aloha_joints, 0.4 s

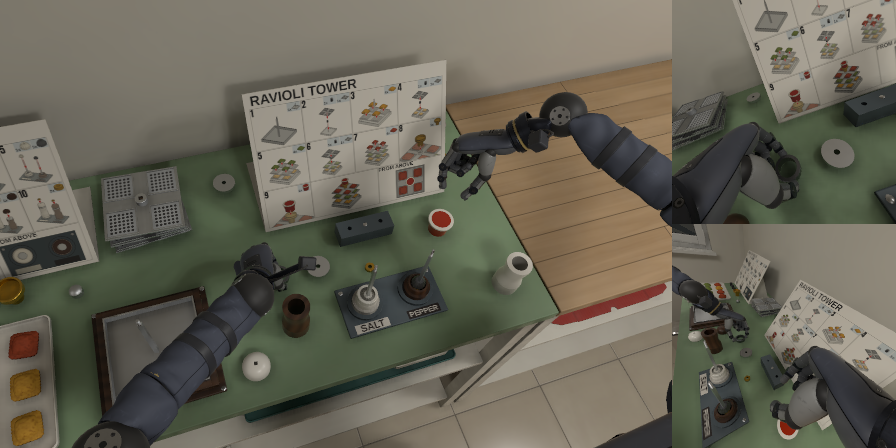R joints 93 50 -90 76 125 -62 -13, 601 -201 207, -29 35 -89, 77 64 0, 16, tips 15 25 124, 15 69 126, 6 43 74, -10 40 66, -21 39 59. L joints 80 43 -101 94 49 -41 80, 620 139 27, 1 -34 -94, -100 -4 0, 22, tips 15 -20 124, 15 -71 125, 7 -44 69, -10 -41 62, -21 -39 55. Torso joints 708. Base. Camera 158 266 1015, 46 -24 -85, -35 -93 7
[1.395, 0.758, -1.760, 1.645, 0.863, -0.709, 1.402, 0.23, 0.015, -0.020, 0.124, 0.015, -0.071, 0.125, 0.007, -0.044, 0.069, -0.010, -0.041, 0.062, -0.021, -0.039, 0.055, 1.618, 0.868, -1.565, 1.321, 2.184, -1.088, -0.218, 0.16, 0.015, 0.025, 0.124, 0.015, 0.069, 0.126, 0.006, 0.043, 0.074, -0.010, 0.040, 0.066, -0.021, 0.039, 0.059, 0.708, 0.000, 0.000, 0.000]

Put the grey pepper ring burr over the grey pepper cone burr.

[1.510, 0.750, -1.735, 1.758, 0.937, -0.847, 1.437, 0.07, 0.015, -0.032, 0.123, 0.016, -0.059, 0.123, 0.007, -0.044, 0.065, -0.010, -0.041, 0.057, -0.021, -0.040, 0.053, 1.618, 0.869, -1.565, 1.322, 2.184, -1.089, -0.218, 0.16, 0.015, 0.025, 0.124, 0.015, 0.068, 0.126, 0.006, 0.043, 0.074, -0.010, 0.040, 0.066, -0.021, 0.039, 0.059, 0.708, 0.000, 0.000, 0.000]
